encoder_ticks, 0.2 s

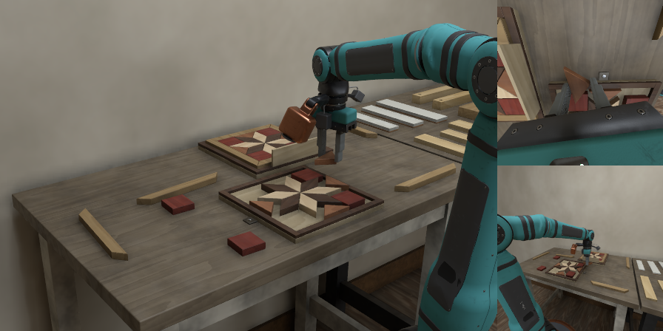R joints 10 -13 118 -1 75 -117, 507 -84 67, 0 -1 -100, -96 -29 1, 37. Base. Camera -562 841 615, 78 -50 -38, -54 -84 0
2165,1902,3389,2041,2902,714,37,0,0,2048

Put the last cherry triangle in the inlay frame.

2054,1907,3384,2047,2898,886,27,0,0,2048
